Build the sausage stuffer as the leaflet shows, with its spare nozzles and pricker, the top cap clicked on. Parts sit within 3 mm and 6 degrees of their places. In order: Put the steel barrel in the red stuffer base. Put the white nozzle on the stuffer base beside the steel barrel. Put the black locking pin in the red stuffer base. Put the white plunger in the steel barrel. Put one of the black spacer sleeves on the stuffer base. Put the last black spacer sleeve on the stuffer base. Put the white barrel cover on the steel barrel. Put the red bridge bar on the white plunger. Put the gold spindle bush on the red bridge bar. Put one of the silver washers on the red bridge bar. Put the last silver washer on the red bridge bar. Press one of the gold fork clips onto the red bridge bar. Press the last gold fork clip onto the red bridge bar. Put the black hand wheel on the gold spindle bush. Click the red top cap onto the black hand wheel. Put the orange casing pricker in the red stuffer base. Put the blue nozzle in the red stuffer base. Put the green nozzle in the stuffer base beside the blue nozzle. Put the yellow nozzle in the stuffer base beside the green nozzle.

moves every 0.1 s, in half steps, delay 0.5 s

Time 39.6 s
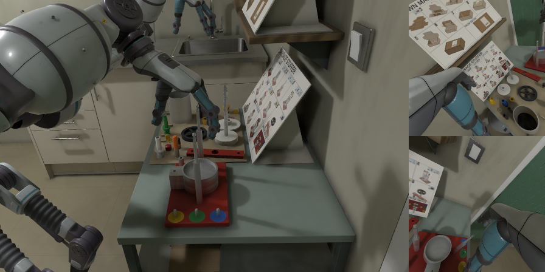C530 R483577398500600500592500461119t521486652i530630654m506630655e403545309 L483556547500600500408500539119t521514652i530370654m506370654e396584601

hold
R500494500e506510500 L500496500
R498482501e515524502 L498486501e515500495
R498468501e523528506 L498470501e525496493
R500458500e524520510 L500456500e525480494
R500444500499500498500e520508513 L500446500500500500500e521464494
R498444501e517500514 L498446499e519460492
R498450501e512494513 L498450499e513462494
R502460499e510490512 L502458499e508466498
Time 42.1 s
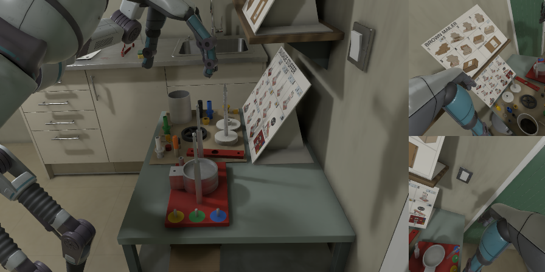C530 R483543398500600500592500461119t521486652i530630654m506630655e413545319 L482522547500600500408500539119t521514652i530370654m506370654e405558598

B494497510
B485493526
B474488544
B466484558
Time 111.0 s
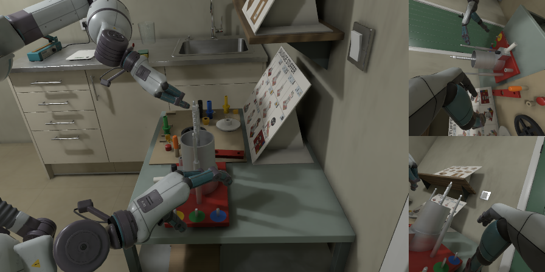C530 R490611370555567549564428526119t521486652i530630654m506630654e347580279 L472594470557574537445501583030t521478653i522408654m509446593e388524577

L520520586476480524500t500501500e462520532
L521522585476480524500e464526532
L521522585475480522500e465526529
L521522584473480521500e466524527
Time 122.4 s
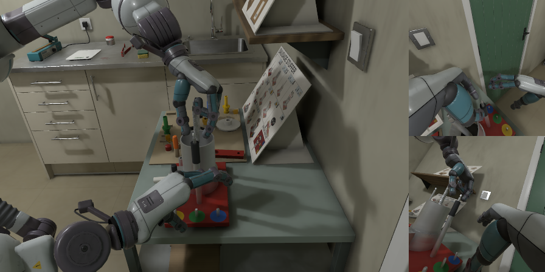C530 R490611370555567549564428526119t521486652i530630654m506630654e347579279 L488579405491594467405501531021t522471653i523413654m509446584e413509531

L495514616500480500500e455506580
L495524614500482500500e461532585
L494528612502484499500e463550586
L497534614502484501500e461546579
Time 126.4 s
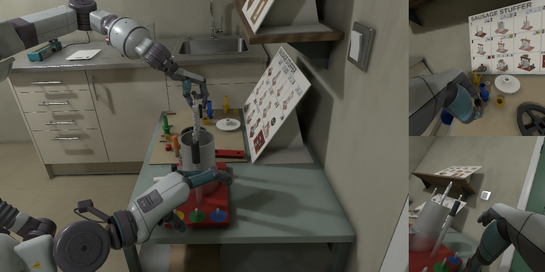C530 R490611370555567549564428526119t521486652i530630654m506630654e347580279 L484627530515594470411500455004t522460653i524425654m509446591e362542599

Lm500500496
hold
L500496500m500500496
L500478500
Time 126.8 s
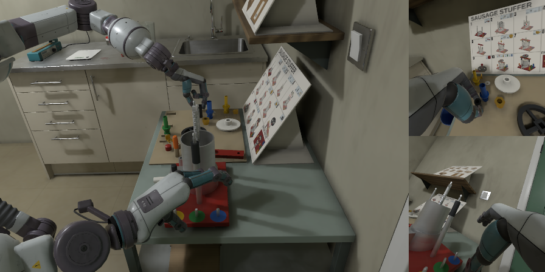C530 R490611370555567549564428526119t521486652i530630654m506630654e347580279 L484627530515594470411500455002t522458653i524425654m509446586e362542599

L499454498
L493428490500504500500m500498498e487480504
L486414475500508500500e485474505
L478408454500514500500e488468502
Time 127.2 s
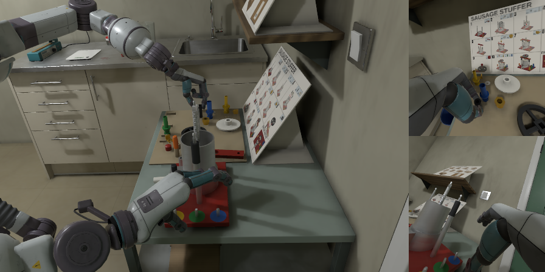C530 R490611370555567549564428526119t521486652i530630654m506630654e347580279 L484627530515594470411500455003t522458653i524425654m509446581e362542599

L473412437501518502500
L479416423501520502500
L486422412501522502500
L494428404499522502500e536462475
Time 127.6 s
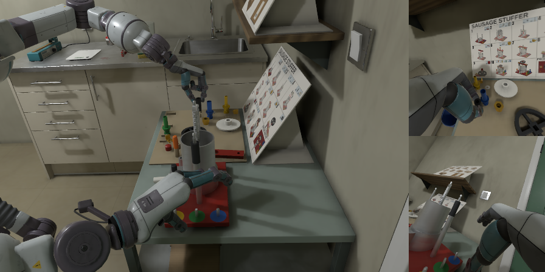C530 R490611370555567549564428526119t521486652i530630654m506630654e347579279 L483614528515594470410501457003t522458653i524425654m509444578e359539600

L500432402499520502500e544452466
L507434400500520500500e551452460
L511440398500520500500e555458454
L513442396498520501500e555460452
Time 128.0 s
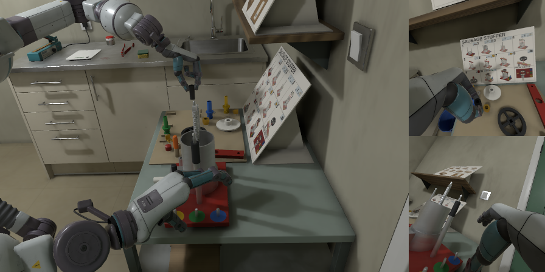C530 R490611370555567549564428526119t521486652i530630654m506630654e347580278 L478597513510594468405500469004t522458653i524425654m509444578e361533599

L515444395498522501500e555460448
L516448395500524500500e558464443
L518454392499524498500e559468439
L519460388498524499500e558474437
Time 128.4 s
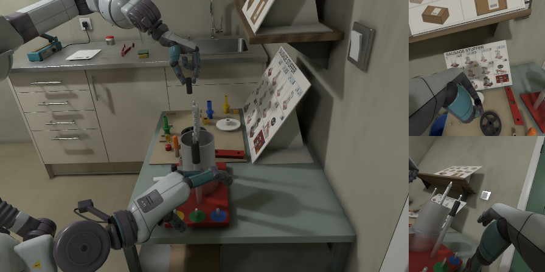C530 R490611370555567549564428526119t521486652i530630654m506630654e347580279 L479584493505594467401500483004t522458653i524425654m509444578e371524591

L521466387498522499500e559476432
L522474387498520499500e560482428
L524478391498518499500e557486426
L521486408499514498500e548492436
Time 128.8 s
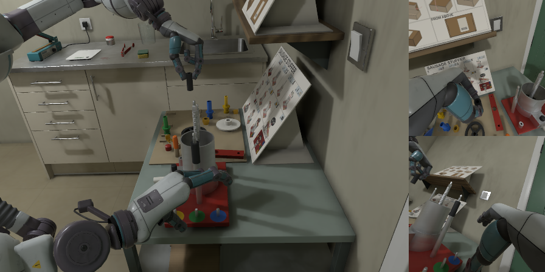C530 R490611370555567549564428527119t521486652i530630654m506630654e347580279 L482573471500594467400499499004t522458653i524425654m509444578e383516579

L515492433499510498500e536498452
L508510464e520504475
L503524489498502499500e508508493
L500520500
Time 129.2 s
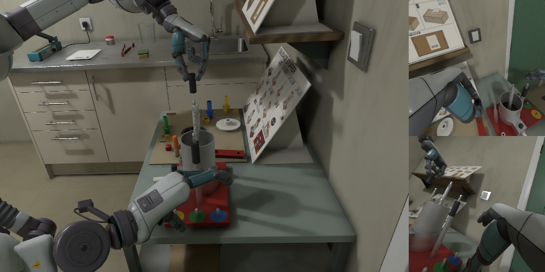C530 R490611370555567549564428527119t521486652i530630654m506630654e347580279 L486567448495594467401500514004t522458653i524425654m509444578e395512564

hold
L500500500
hold
hold
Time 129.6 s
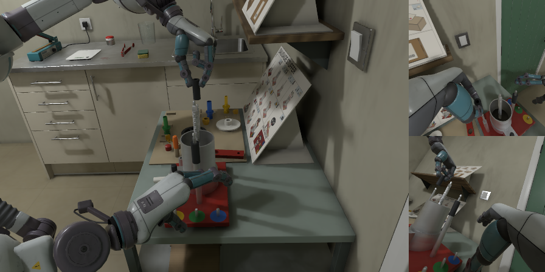C530 R490611370555567549564428526119t521486652i530630654m506630654e347580279 L488568439494594467402500519004t522458653i524425654m509444578e400512557

hold
hold
hold
L498508501
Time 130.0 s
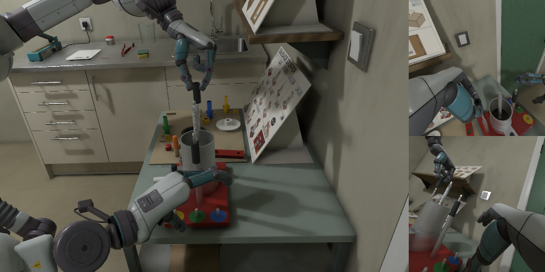C530 R490611370555567549564428526119t521486652i530630654m506630654e347580279 L488570439494594466402501519004t522458653i524425654m509444578e400512558

L498518501
L498532501498500499500
L500542500
L501556502e508520500
L500562500e508520500
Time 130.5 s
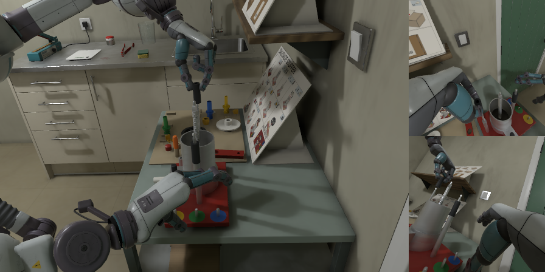C530 R490611370555567549564428526119t521486652i530630654m506630654e347580279 L488570439494594466402501519004t522458653i524425654m509444578e400512558

L499564498e510526499
L500560500e510528499
L500544500500500500500e506520500
L501528502e504510499
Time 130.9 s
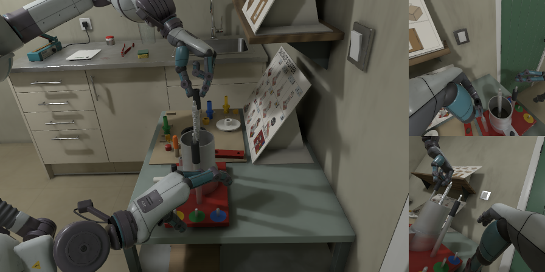C530 R490611370555567549564428526119t521486652i530630654m506630654e347580279 L488577439495594465402502519004t522458653i524425654m509444578e401516559

L500512500
hold
hold
hold
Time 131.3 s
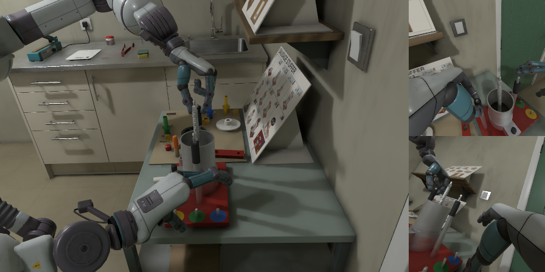C530 R490611370555567549564428526119t521486652i530630654m506630654e347580279 L488589439495594465402502519004t522458653i524425654m509444578e403521558

hold
hold
L500502500t501493498i501507498
Lt499500500i500501500
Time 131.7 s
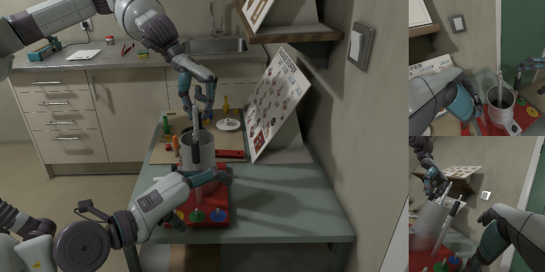C530 R490611370555567549564428526119t521486652i530630654m506630654e347580279 L488591439495594465402502519003t522458653i524425654m509444578e403521558

Lt500501500i500499500
hold
L500500500t500501500i500499500
L501494502
L502478506t500505500i499495500m500500501
L501462510t500510500i498490500m500500502
L504468520500498500500t500512500i498488500m500501505
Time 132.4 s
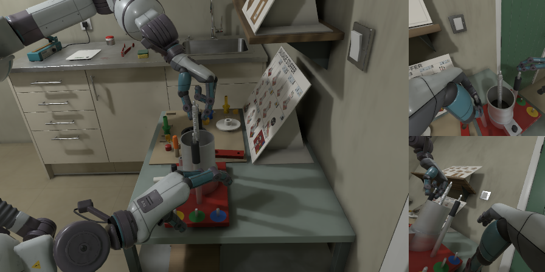C530 R490611370555567549564428526119t521486652i530630654m506630654e347580279 L488591439495594465402502519006t521460653i524424655m509444578e403521558

L507490531498496501500t500513500i498488500m500502510
L516520554496492501500t500510500i499491500m500500507e483512528
L525538578494486502500m499500507e473520543
L529548596494482502500m499500505e471530548
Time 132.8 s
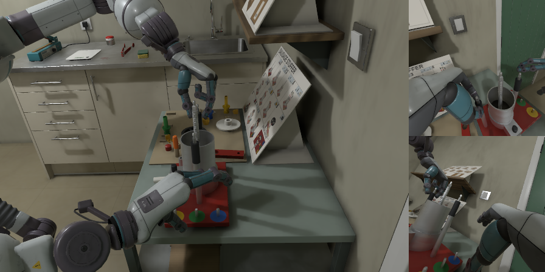C530 R490611370555567549564428526119t521486652i530630654m506630654e347580279 L488588440495594465402502519013t521465653i523419655m509444579e402520559

L528554600494482502500i500499500m500501505e469540551
L528554600494482500500m500500502e467536550
L528556600492480500500m500500501e468534545
L530554600492478500500
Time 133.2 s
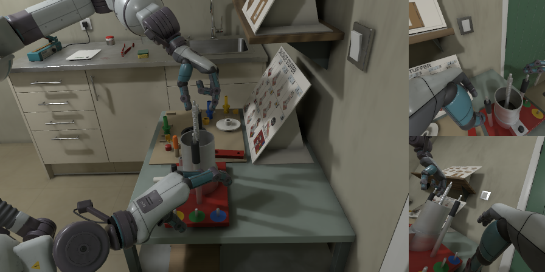C530 R490611370555567549564428526119t521486652i530630654m506630654e347579279 L491589450496593463401501513032t521478653i521406655m509445588e398522565

L530554602492476500500
L530550602492474500500e469534536
L530550602491476498500e472530531
L532548601491476498500e475530528
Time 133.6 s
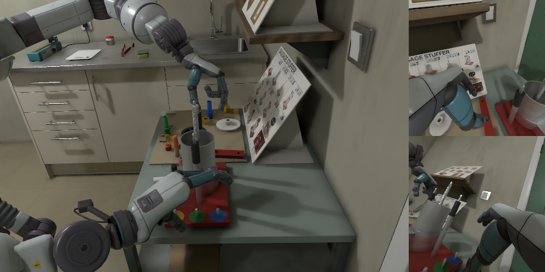C530 R490611370555567549564428526119t521486652i530630654m506630654e347579279 L497600470501591458400501500033t521479653i521405655m508446592e392530575

L532552599493476498500e476534524
L530544585493480498500e484532517
L524536566495484497500e489524512
L513536538498490499500
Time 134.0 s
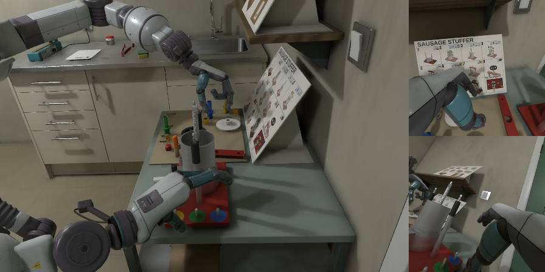C530 R490611370555567549564428526119t521486652i530630654m506630654e347579279 L504610491508588453401500483033t521479653i521405655m508446592e386537582

L507530510499494498500
L503520497500498500500
L501508498
hold
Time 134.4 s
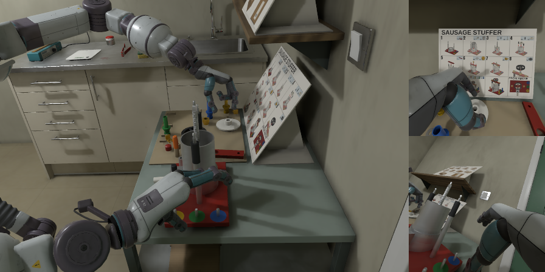C530 R490611370555567549564428527119t521486652i530630654m506630654e347580279 L510620508516585450405500469033t521479653i521405655m508446592e382543586

hold
hold
L503524495t500499500i500502500
L505546490t500495500i500505500
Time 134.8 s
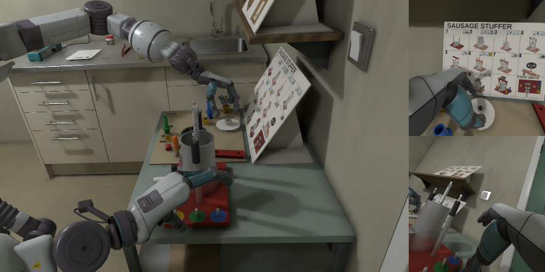C530 R490611370555567549564428526119t521486652i530630654m506630654e347580279 L511624510517585450406500467033t521479653i521405655m508446592e383545586

L505550490t500492500i501509500e514522490
L504530493499500498500t500489500i501511500e508512493
L501512496t500490500i501511500e503504497
Lt500491500i501511500
Lt500491500i501505500
